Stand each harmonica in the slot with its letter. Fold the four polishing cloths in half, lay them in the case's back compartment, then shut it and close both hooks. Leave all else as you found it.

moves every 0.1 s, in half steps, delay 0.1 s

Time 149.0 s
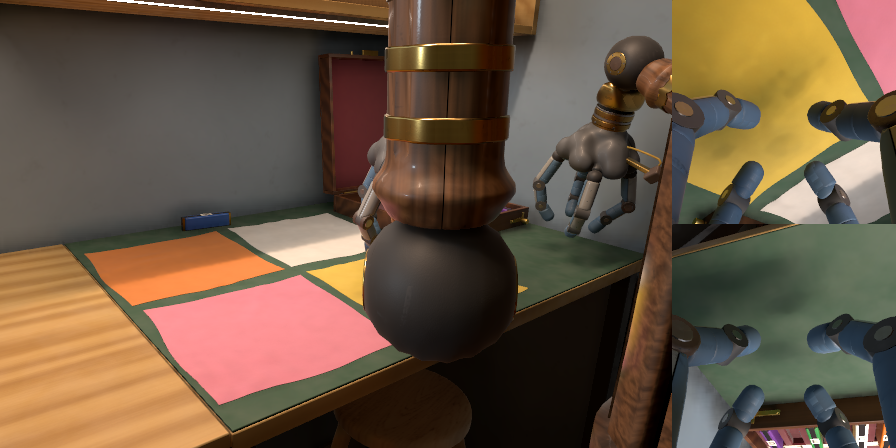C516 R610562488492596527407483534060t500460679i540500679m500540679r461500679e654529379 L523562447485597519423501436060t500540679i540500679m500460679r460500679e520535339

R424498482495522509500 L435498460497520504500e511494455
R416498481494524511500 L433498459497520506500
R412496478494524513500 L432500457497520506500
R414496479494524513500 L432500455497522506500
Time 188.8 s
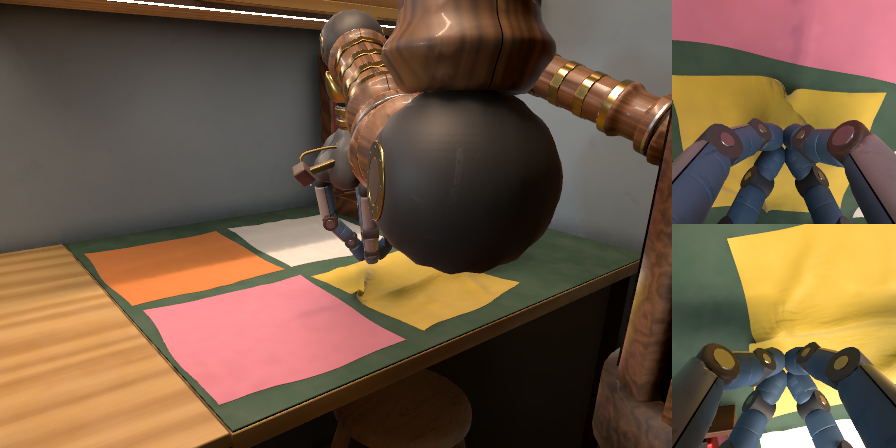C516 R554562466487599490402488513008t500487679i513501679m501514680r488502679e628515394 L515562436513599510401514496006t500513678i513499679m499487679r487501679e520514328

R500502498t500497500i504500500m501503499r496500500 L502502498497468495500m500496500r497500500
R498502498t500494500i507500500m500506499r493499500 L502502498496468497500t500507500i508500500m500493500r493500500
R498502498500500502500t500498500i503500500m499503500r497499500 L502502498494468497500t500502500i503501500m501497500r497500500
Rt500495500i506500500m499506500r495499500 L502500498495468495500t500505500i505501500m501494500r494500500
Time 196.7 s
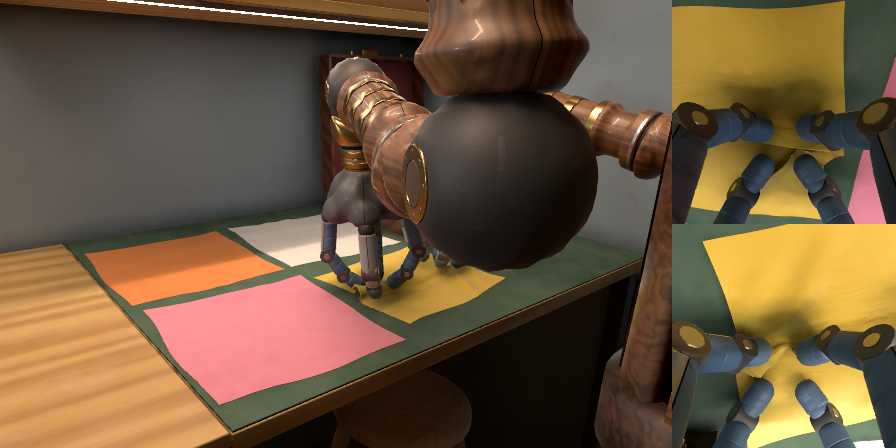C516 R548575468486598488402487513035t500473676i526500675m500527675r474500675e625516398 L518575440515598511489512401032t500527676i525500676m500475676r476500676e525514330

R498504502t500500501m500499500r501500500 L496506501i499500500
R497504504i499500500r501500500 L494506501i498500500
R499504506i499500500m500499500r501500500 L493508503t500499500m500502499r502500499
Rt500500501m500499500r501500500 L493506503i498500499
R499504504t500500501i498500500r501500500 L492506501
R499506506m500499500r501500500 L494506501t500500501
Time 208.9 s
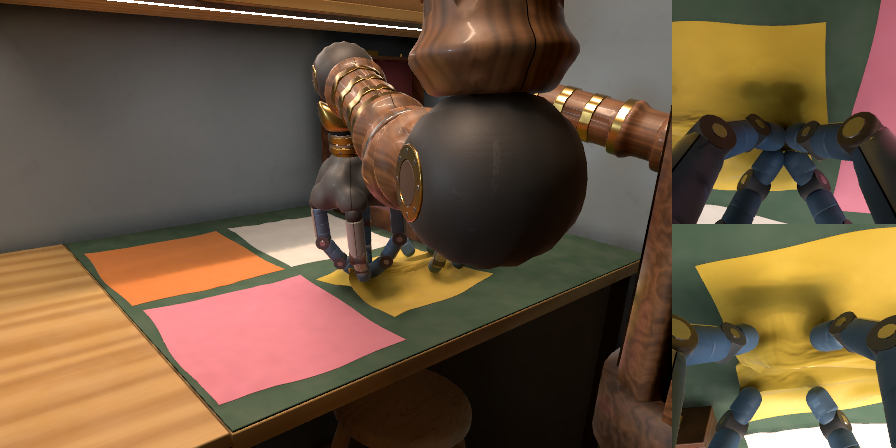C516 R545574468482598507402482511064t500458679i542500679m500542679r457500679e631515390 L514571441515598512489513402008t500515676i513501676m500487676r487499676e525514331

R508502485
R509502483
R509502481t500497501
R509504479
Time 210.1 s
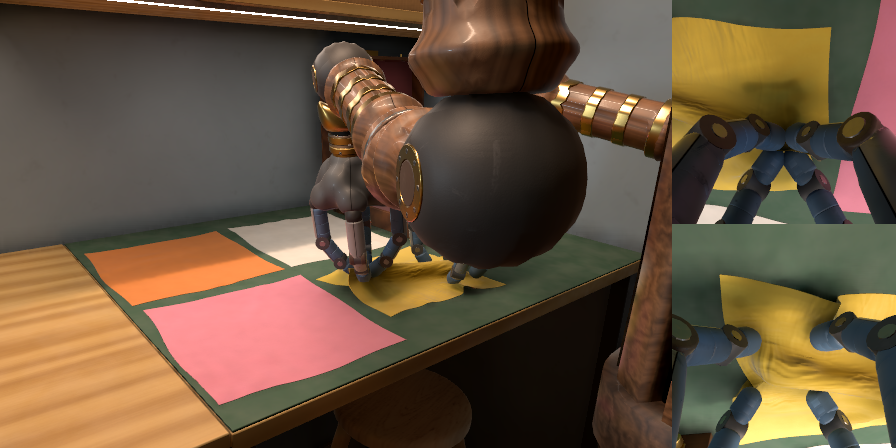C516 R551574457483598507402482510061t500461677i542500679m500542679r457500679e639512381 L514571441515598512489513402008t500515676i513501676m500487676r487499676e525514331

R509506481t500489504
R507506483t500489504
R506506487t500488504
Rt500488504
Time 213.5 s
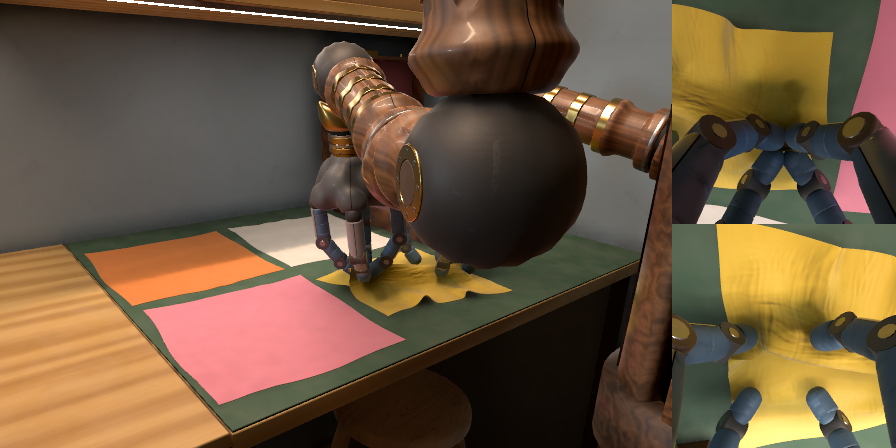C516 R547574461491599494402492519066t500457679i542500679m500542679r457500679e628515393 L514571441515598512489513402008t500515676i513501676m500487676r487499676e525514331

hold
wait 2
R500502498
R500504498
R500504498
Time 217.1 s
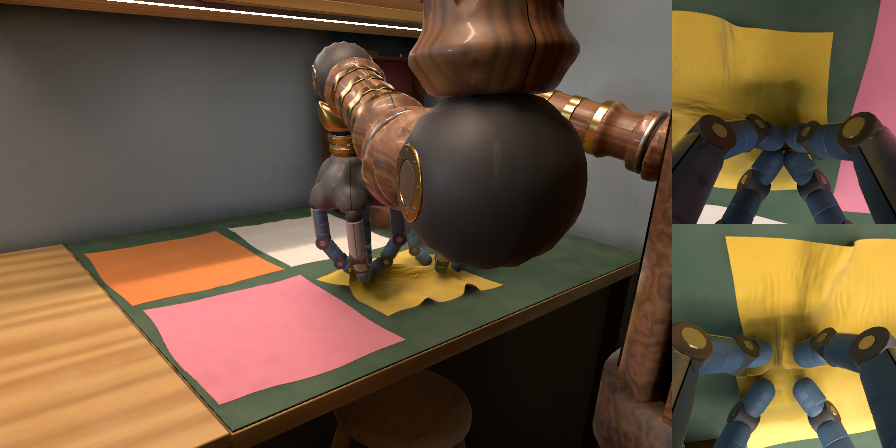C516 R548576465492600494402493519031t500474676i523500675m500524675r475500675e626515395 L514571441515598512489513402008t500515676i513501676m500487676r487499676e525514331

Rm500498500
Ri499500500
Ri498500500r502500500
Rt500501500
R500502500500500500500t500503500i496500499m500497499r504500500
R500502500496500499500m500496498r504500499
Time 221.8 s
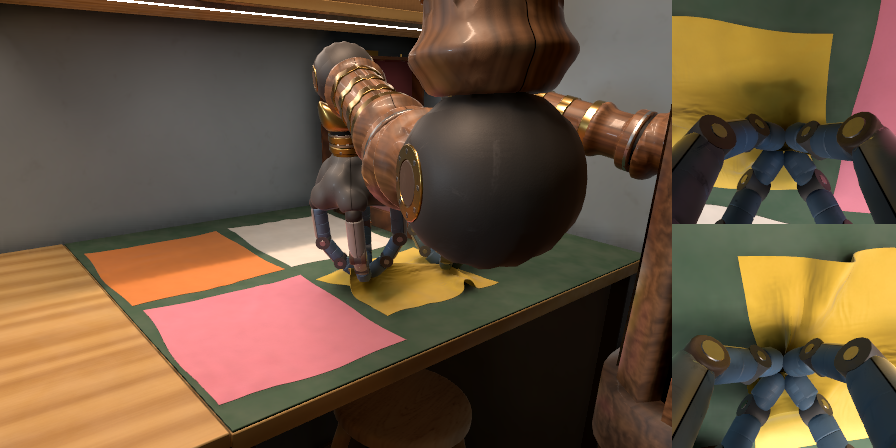C516 R550576466495599489402497520010t500485676i513500675m500514675r486501675e624516398 L514571441515598512489513402008t500515676i513501676m500487676r487499676e525514331

Rt500500501m500500501r499500501
hold
Ri499500500r501500500
Rt500501499i498500499m500498499r502500499
Rt500502499i497500499m500498499r503500499
Rm500498499
Rm500498499
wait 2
R500498498
R500496498i500501500m500500501r500499500
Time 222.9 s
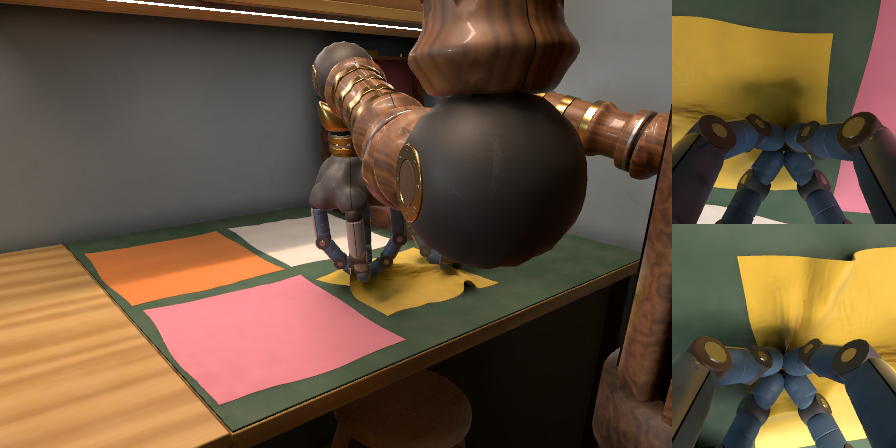C516 R550576466495599489402497520008t500486677i512500676m500513676r486501676e624516398 L514571441515598512489513402008t500515676i513501676m500487676r487499676e525514331

R500494498
R502492498
R502490498m500499499
R500488498
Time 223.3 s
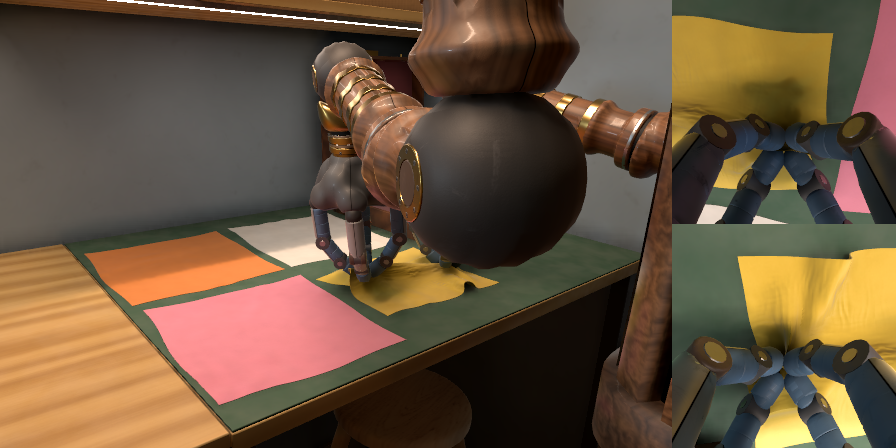C516 R550574466495599489402497520009t500486677i513500676m500514677r486500676e624516398 L514571441515598512489513402008t500515676i513501676m500487676r487499676e525514331

R500488498
R500488498
R500488498 L500496498
R500486500 L500494498
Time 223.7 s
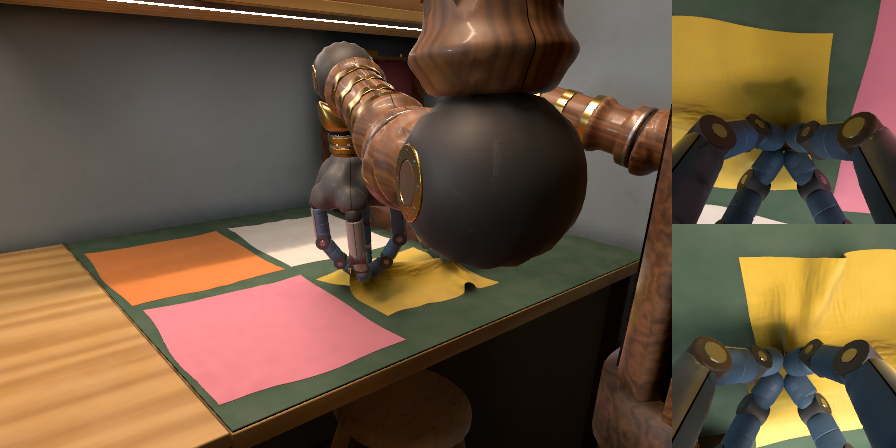C516 R550572466495599489402497520008t500486677i513500676m500513676r486500676e624516398 L514571441515598512489513402008t500515676i513501676m500487676r487499676e525514331

R500484500 L502490498
R500484498 L502484498
R500482498 L500482500
R502482498 L500482500
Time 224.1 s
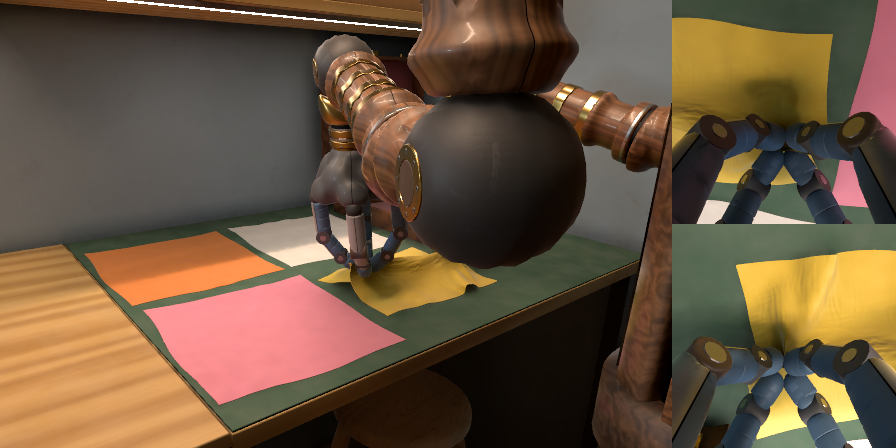C516 R550569465495599489402497520008t500486677i513500676m500513676r486500676e624516399 L514568441515598512489513402008t500515676i513501676m500487676r487499676e525514331

R502484498 L500484498
R500486498 L500486498
R500490500 L500490498
R500494500 L502494500
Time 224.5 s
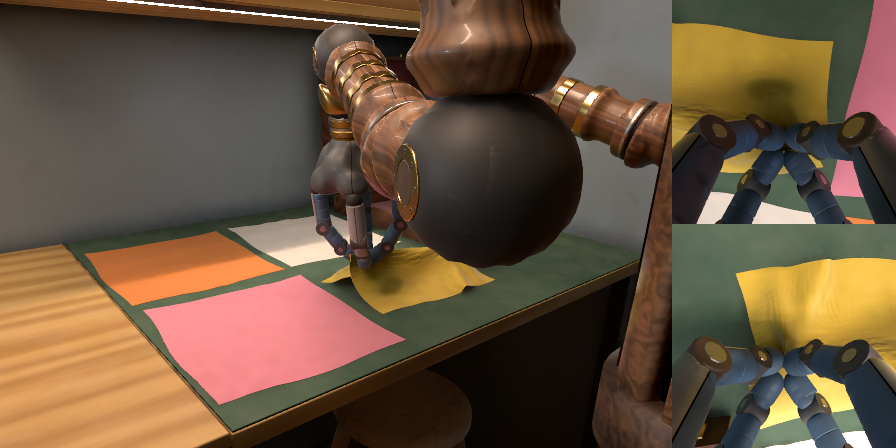C516 R550565465495599489402497520008t500486677i513500676m500513676r486500676e624516399 L514565441515598512489514402008t500515676i513501676m500487676r487499676e524515332

L502496500
R500498498 L500498498
hold
hold
R500496498 L500496498
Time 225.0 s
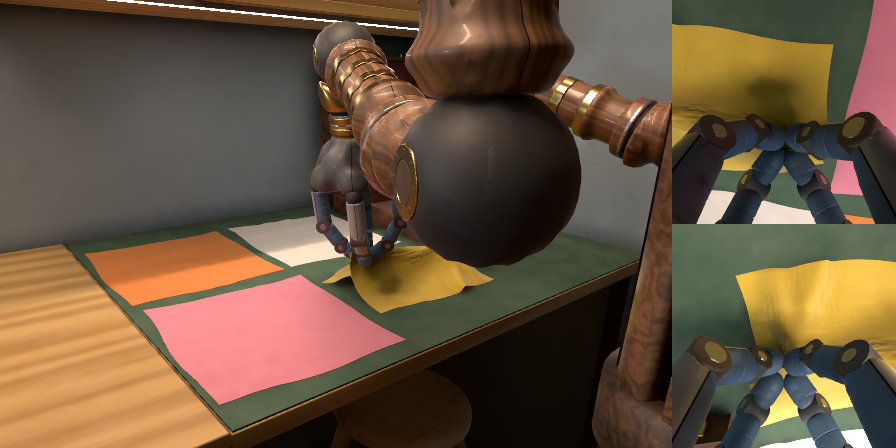C516 R550565466495599489402497520008t500486677i513500676m500513676r486500676e623516399 L514564441515598512489513402008t500515676i513501676m500487676r487499676e524515332

R502494498502500500500 L500494498
R502490500504498501500 L502490498502500502500
R500484500506498503500 L502486498504500503500
R500480498507498505500 L503480496505500505500
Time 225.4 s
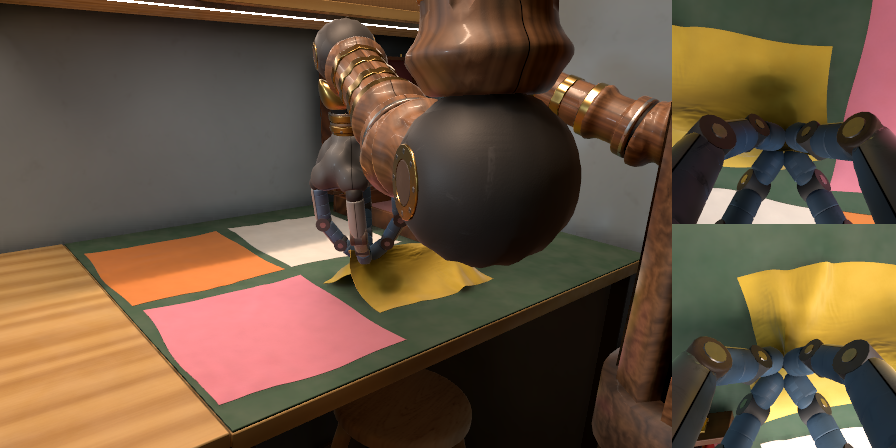C516 R550564466495599490402497519008t500486677i513500676m500513676r486500676e624516399 L514563441514598512489514402008t500515676i513501676m500487676r487499676e524515332

R500476498507498505500 L501476496505500505500
R500474500508498503500 L501474496505500505500
R500472500510496503500 L503474496505500505500
R502474500510496503500 L503474496505500505500
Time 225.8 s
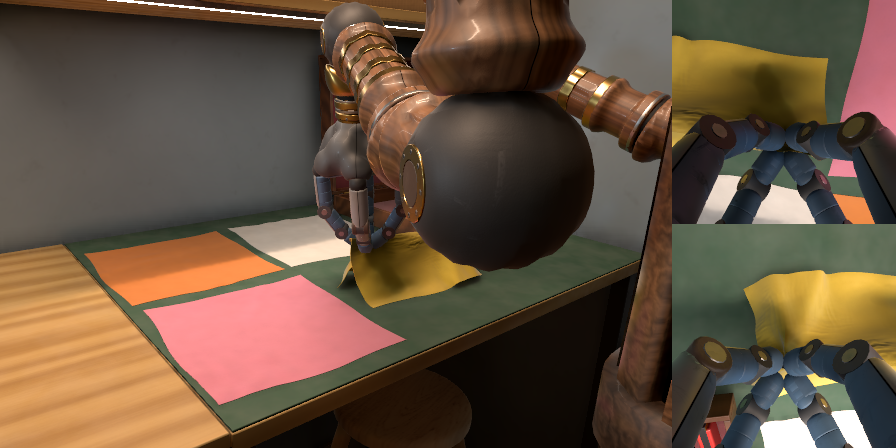C516 R549559466492600496402493517008t500486677i513500676m500513676r486500676e625516397 L514558441511598516488517402008t500515676i513501676m500487676r487499676e525514330

R502474500509496505500 L502472498505500505500
R500474500509498505500 L502474498503500505500
R500474500509498505500 L502474498505500505500
R500474502509498505500 L500474498505500505500
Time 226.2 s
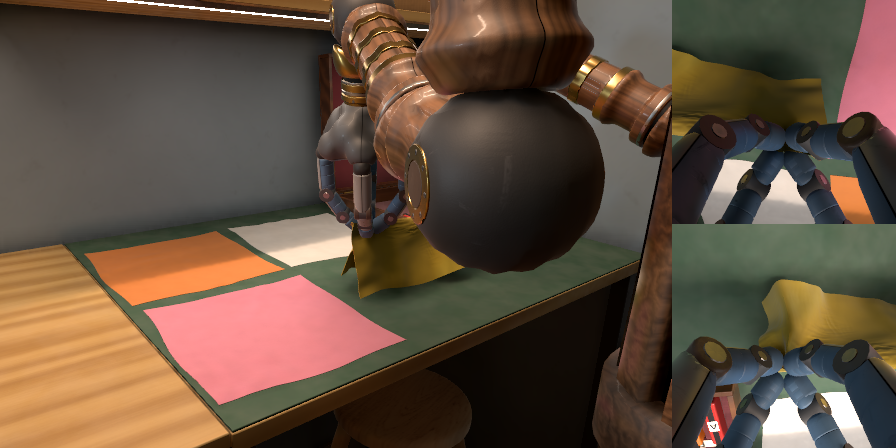C516 R549553467488599503402488514008t500486677i513500676m500513676r486500676e627515395 L514553440507598520488520403008t500515676i513501676m500487676r487499676e526514328

R499474504509498505500r501500500 L500474500507500505500
R499476506511498506500 L499478504507500507500
R497478510511498506500 L497480508509500507500
R496480512511500506500 L496480512511500508500
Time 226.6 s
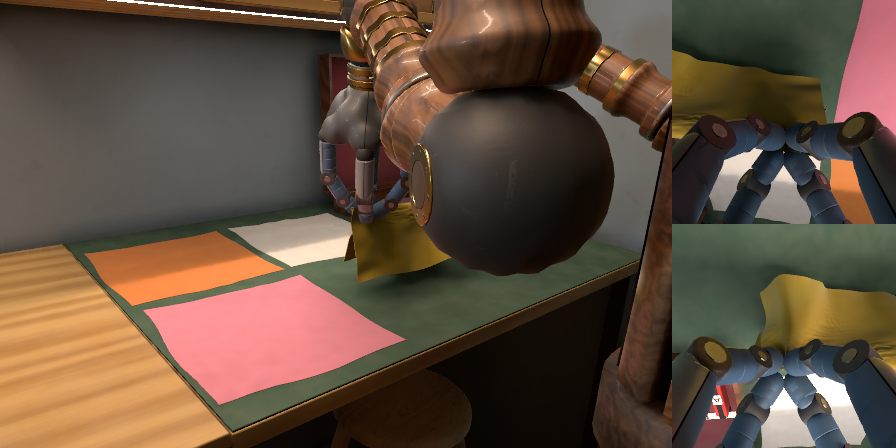C516 R549547468484598510402482511008t500486677i513500676m500513676r486500676e629515392 L514547441503597525487525404008t500515676i513501676m500487676r487499676e526514327

R496480514513502508500 L496480514511500510500
R496482514513500508500 L496480514513500510500
R496480514513500508500 L494480513513500510500
R496480514513500508500 L494480511511500510500
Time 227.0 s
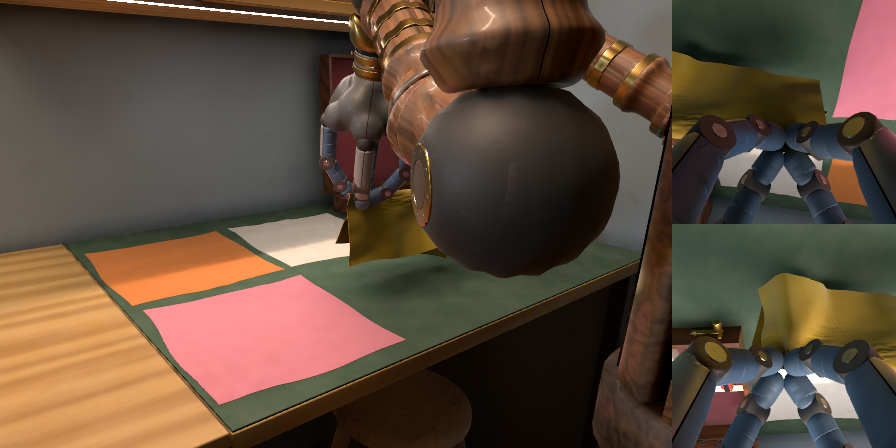C516 R548543472479596519403477509008t500486677i513500676m500513676r486501676e631515391 L512543445497594533485532406008t500515676i513501676m500487676r487499676e526513325

R496482514513500506500 L496482512511500508500
R496484512511502506500 L496484512511500508500
R497486508509502505500 L499488508509500505500
R499492504506500503500 L499492504506500503500
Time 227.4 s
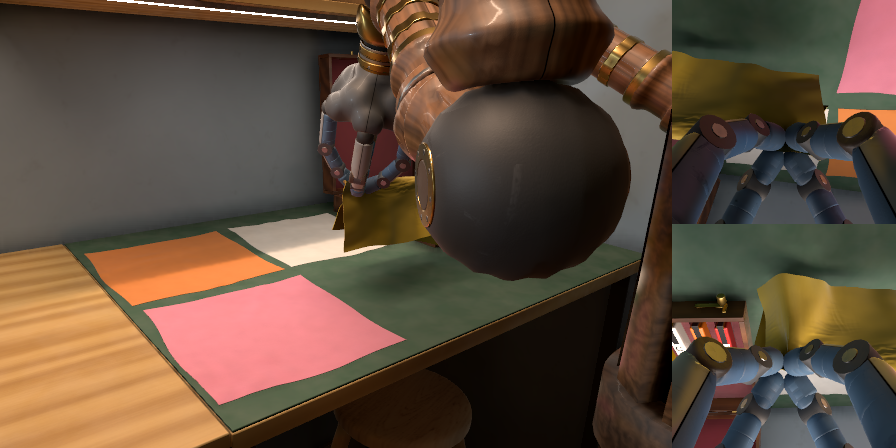C516 R546539475474593527405471508008t500486677i513500676m500513676r486501676e633514389 L511539448491591540482538409008t500515676i513501676m500487676r487499676e526513323

R500496500504500503500 L500496500
L500498500502500502500
hold
L500498498
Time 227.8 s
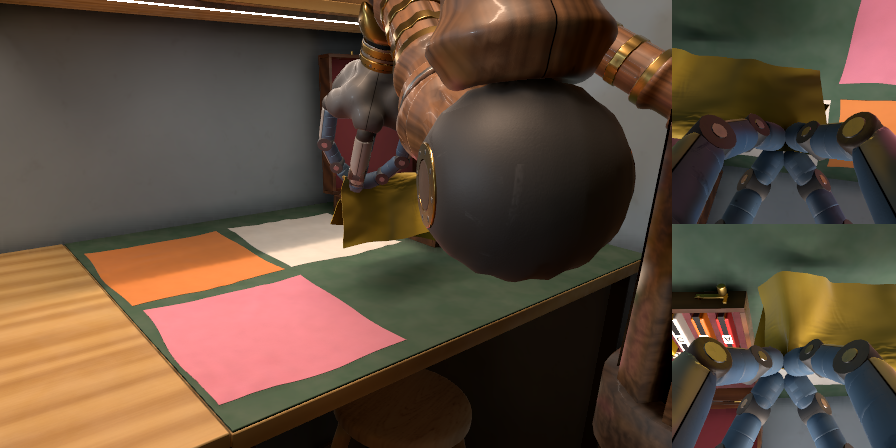C516 R546538476472591530405469507008t500486677i513500676m500513676r486501676e634514387 L511538449489590542482540410008t500515676i513501676m500487676r487499676e526513323

hold
hold
hold
hold
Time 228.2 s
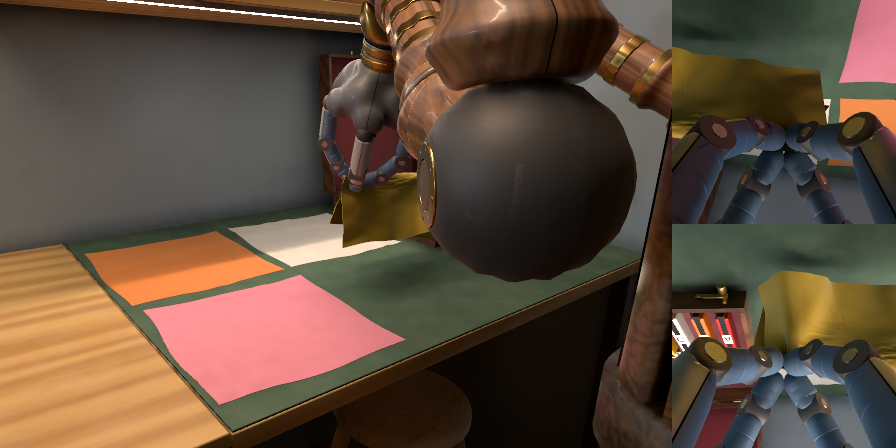C516 R546538476472591530405469507008t500486677i513500676m500513676r486501676e634514387 L511538449489590543481540410008t500515676i513501676m500487676r487499676e526513323

hold
hold
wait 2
R502498500 L502500500
R505498505 L506500503
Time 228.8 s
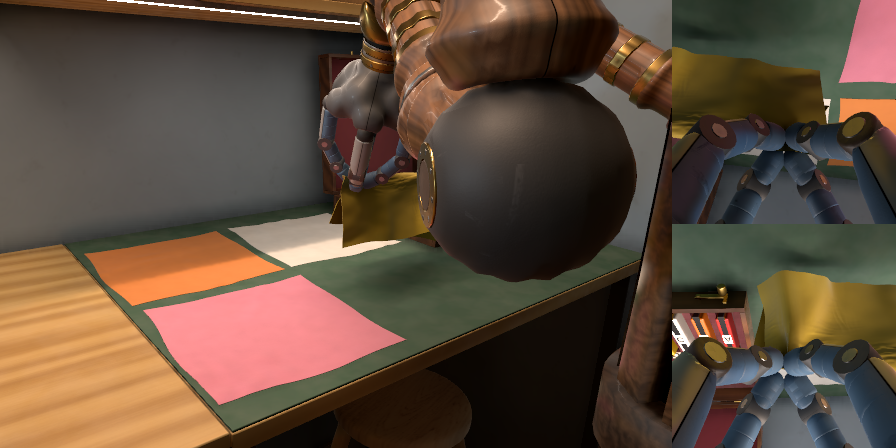C516 R546538476472591530405469507008t500486677i513500676m500513676r486501676e634514387 L511538449489590543481540410008t500515676i513501676m500487676r487499676e526513323

R513500510 L513498510
R520500517502500500500 L520498517
R528500527 L526500526502500500500
R535498534502500500500 L535500534
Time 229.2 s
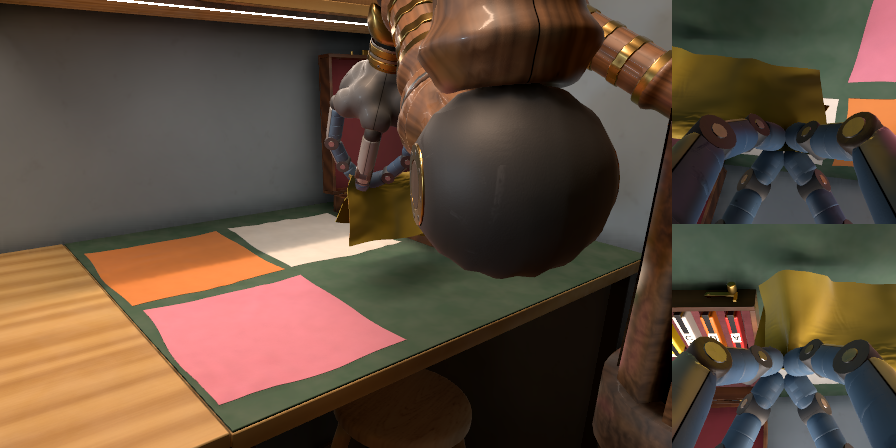C516 R549538480472591531405469507008t500486677i513500676m500513676r486501676e634514387 L514538452488590543482540410008t500515676i513501676m500487676r487499676e525513325

R540498541504500501500 L543500539502500502500
R544500543504502501500 L544498543504500503500
R546500543504502499500 L544498543
R542500541504502499500 L544498541502500500500t500497499i496499498m500504498r504501498
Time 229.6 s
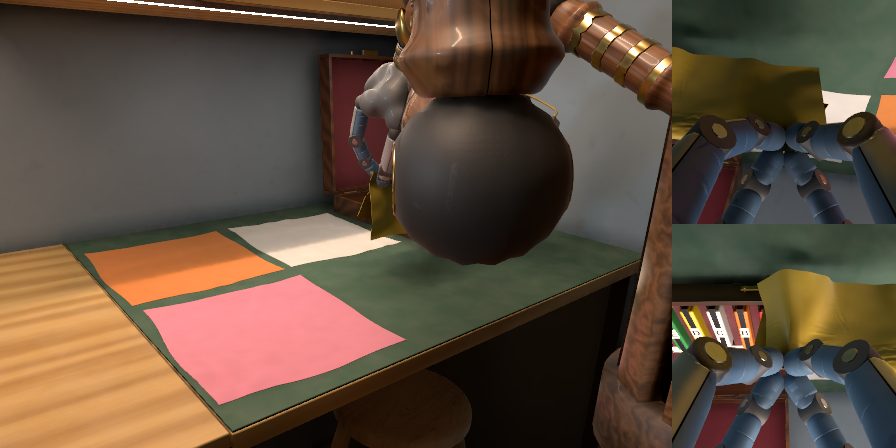C516 R558538489472590533405468507008t500486677i513500676m500513676r486501676e634514387 L523538462487589544481542411008t500515676i513501676m500487676r487499676e523515333

R544500543504502501500 L544500543504500501500t500498500i497499499m500503499r503501499
R546498543504502501500 L544500543504500503500
R546498543504502501500 L546498543t500496498i495499497m501505497r505501497
R544498543504500501500 L546498544502502500500t500494497i492499496m501508496r508501496
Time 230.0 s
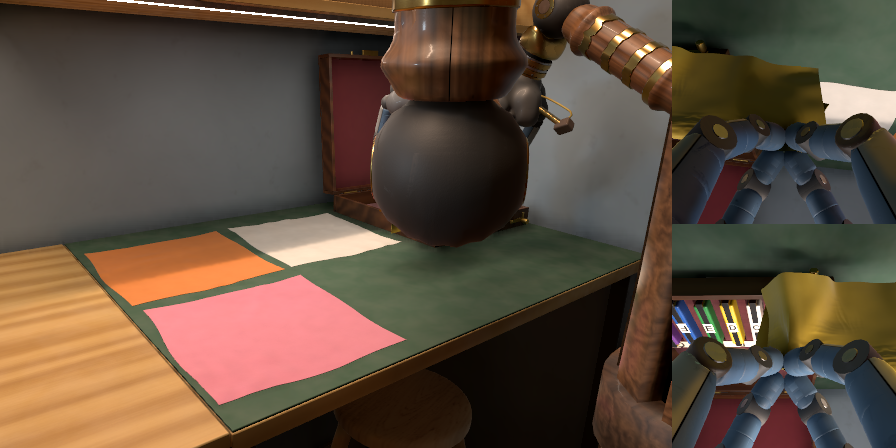C516 R568539499472589535406468507008t500486677i513500676m500513676r486501676e633514389 L533538472485588546481543412008t500514677i513501676m499487676r487499676e521516344

R542500543504500499500 L542500543504502501500t500496498i494499497m501506497r506501497
R542500543504502499500 L542500541t500495497i493498496m501507496r508501496
R544498543506502501500 L544498541502500500500t500494497i491498495m501509495r510501495
R544498543 L544498543504500501500t500493496i489498494m501511494r511501494
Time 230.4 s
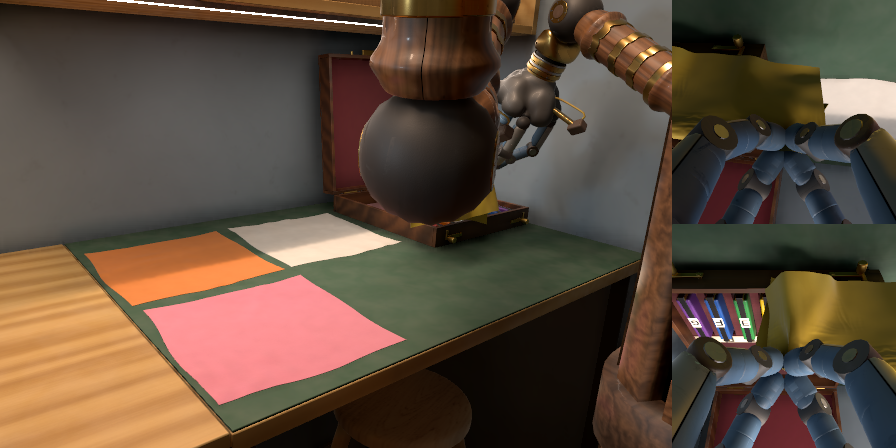C516 R578539510472588538406467506008t500486677i513500676m500513676r486501676e631515392 L543538482485587547480544412006t500513677i512502676m499488676r487498676e520515356

R544500543504502499500 L544500543t500491495i487498492m501513492r513502492
R542498543504502499500 L542500543502500500500i486498492m501514492r514502492
R540500543 L538500542502500500500
R534502542504500501500 L532502543504502501500t500491495
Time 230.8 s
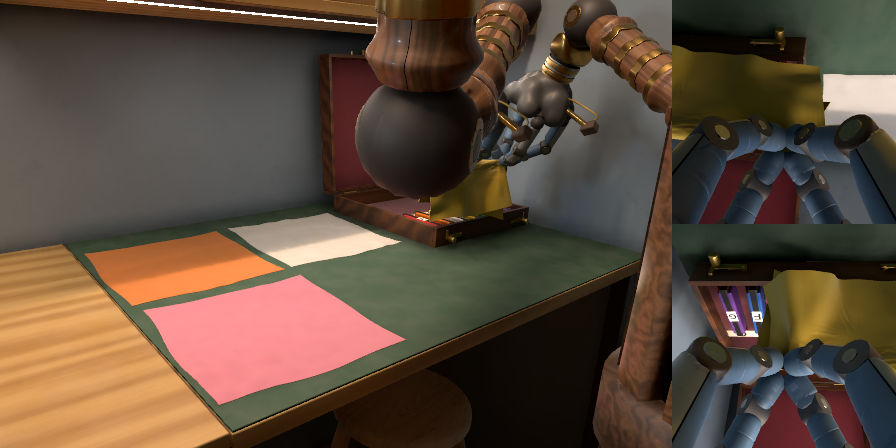C516 R588539520472587540406467506008t500486677i513500676m500513676r486501676e629515396 L552539493484586548480545413005t500513677i511502676m499488676r488498676e519513369

R524506542 L524506542
R516510539 L514510539502500500500
R504514537502502498500 L504514537
R496516536 L496516536
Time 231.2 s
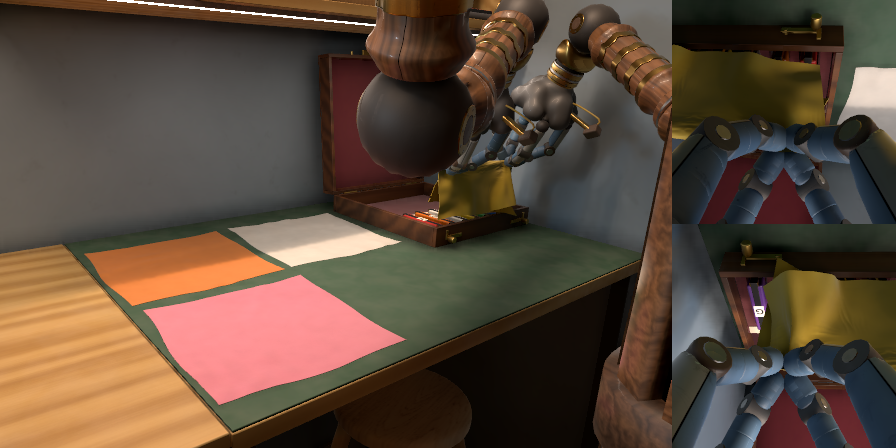C516 R593541530472587541406467506008t500486677i513500676m500513676r486501676e626516403 L557541503483585549479546414005t500513677i511503676m499488676r488498676e520510380

R489516533 L489518531500502498500
R488518528 L484520526
R484520524498500498500 L482520524500500498500
R483520520 L483520522498500498500
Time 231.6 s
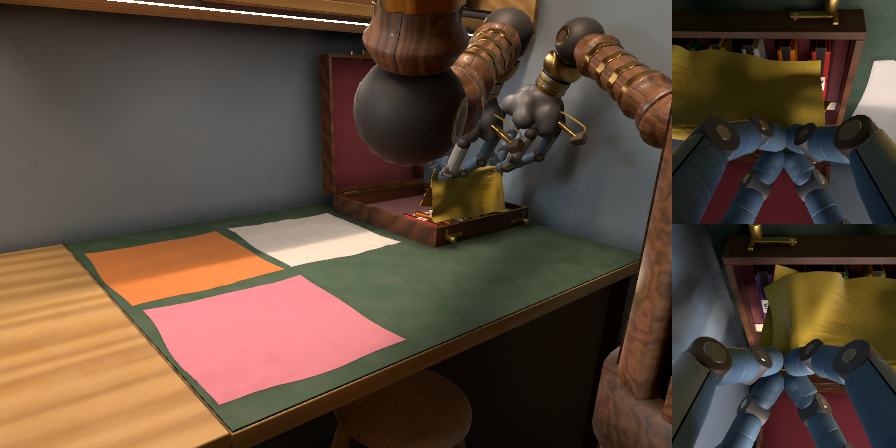C516 R591546538473587542406467506008t500486677i513500676m500513676r486501676e623515409 L555546510483586549479546414005t500513677i511503676m499488676r488498676e519509385

R481520519 L483520520
R481520521 L481520519
R481518521498500498500 L479520521500500498500t500493496i490497494m501511494r512502494
R481518521 L479520521498500498500t500494497i492497495m501509495r510502495
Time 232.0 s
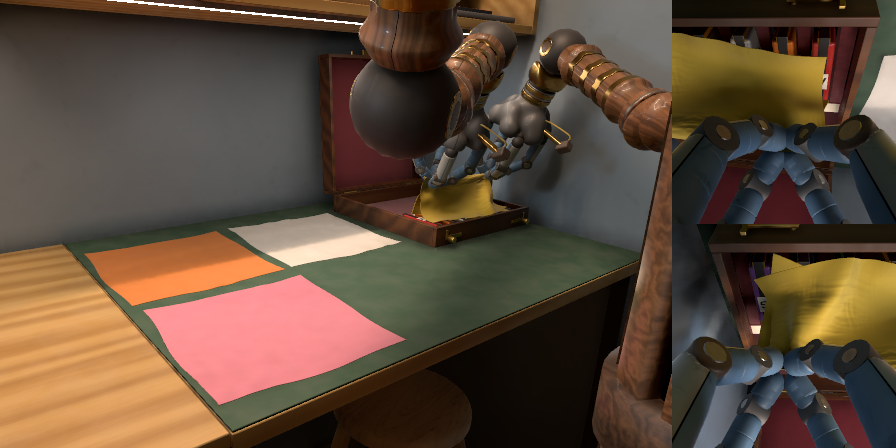C516 R587551543473588540405468506008t500486677i513500676m500513676r486501676e621515413 L551551515484586548479545413005t500513677i511503676m499488676r488498676e518507388

R481518521 L481516521t500493496i490497494m501511494r512502494
R481516521 L481514521t500491495i487497493m501513493r514502492
R480512523498502498500 L480514523498500498500t500492496i489497494m501511494r512502493
R480510523 L478512523t500493496i491497495m501509495r510502494
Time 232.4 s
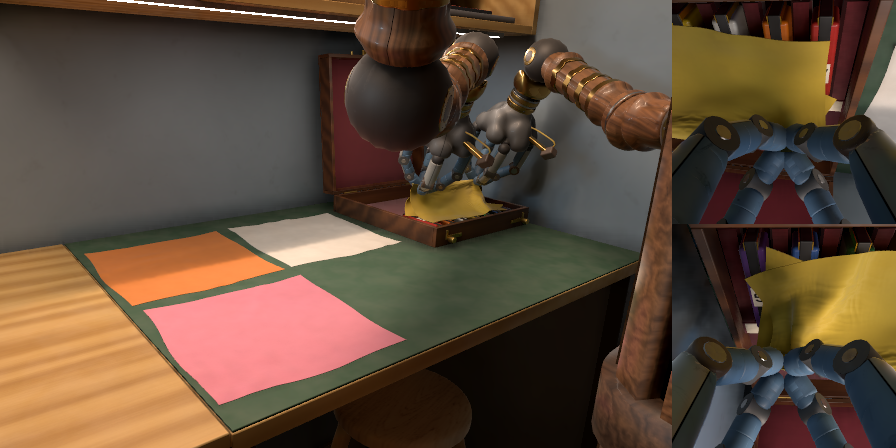C516 R582556548474588539405469507008t500486677i513500676m500513676r486501676e618514419 L547555521485587547480544412005t500513677i511503676m499489676r488498676e517506391

R478510525 L476510525t500495497i493497496m501508496r508502496
R478510525 L476510525500500498500t500496498i494497497m501506497r507502497
R478508525498500498500 L478508525498500498500i495497497m501505497r506502497
R478508523 L478508525t500495497i493497496m501507496r508502496
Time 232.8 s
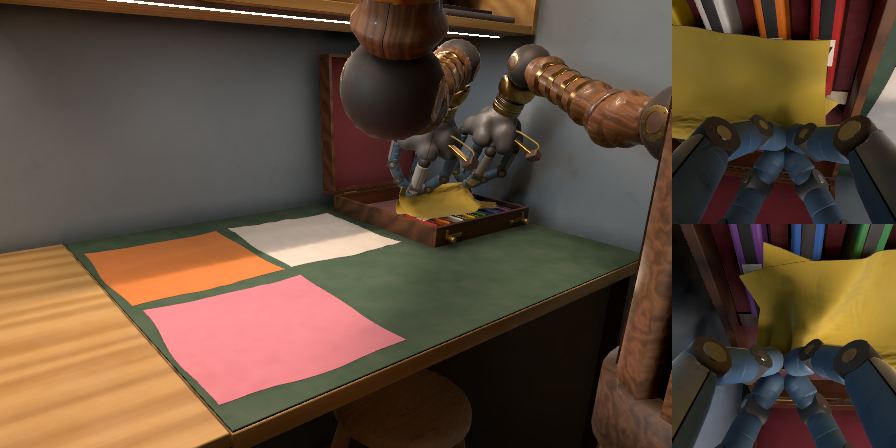C516 R577558555475589539405470508008t500486677i513500676m500513676r486501676e614513425 L542558527486588546481543412005t500513677i511503676m499488677r488498677e516504396

R478508525 L478508525t500496498i495497497m501506497r506502497
R478510525500500500500 L478510523498500498500m501505497r505502497
R478508525 L478510523
R478508523498500498500 L478508523i494498497m501506497r506502497
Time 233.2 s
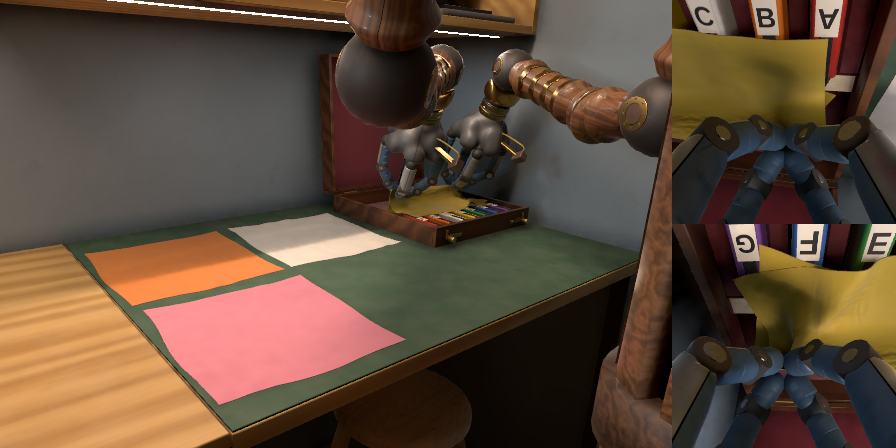C516 R573561561476590537405471508008t500486677i513500676m500513676r486501676e611511432 L537561533487588545481542411006t500513678i512502677m499488677r488498677e515501401

R481508521 L481510521i495498497m501505497r505502497
R481508521 L481508521500500498500
R481510521500500500500 L481510521498500498500
R481510521 L481510521
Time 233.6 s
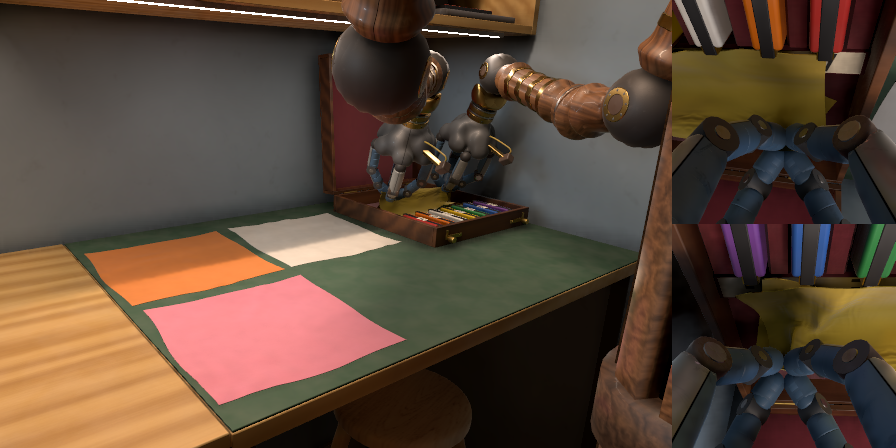C516 R568564566477590536404472508008t500486677i513500676m500513676r486501676e608509438 L533564539487589544481542411006t500513678i512502676m499488677r488498677e514498406

R483510522500500498500 L481508521i494498497m501506497r506502497
R481508521 L481510521i495498498m501505498
R481508521498500500500 L481508521500500498500
R481508521498500500500 L481510519498500498500i494498497m501506497
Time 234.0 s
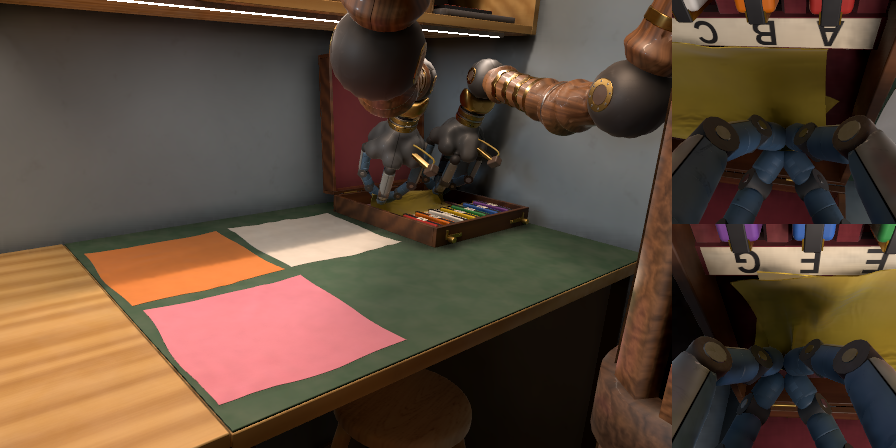C516 R564567572477591536404473508008t500486677i513500676m500513676r486501676e604506444 L529566544488589544482541411006t500513678i512502677m499488677r488498677e513494411

R483508520i499500500r501499499 L481508519i495498497m501505497
R483506516500500498500 L483506516i494498497m501506497
R488504510 L486504512i495498497m501505497
R491502509 L491502509
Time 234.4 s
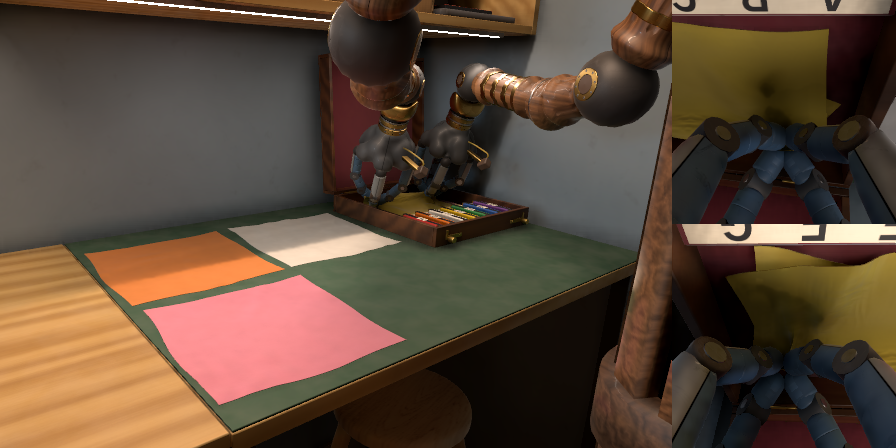C516 R560569576478591535404474508008t500486677i513500676m500513676r486501676e602503450 L525569549488590543482540410006t500513678i512502677m499488677r488498677e512490417

R495502505 L495500503
L498498500
R498498498 L498500498
R498496498500500500500 L498498498
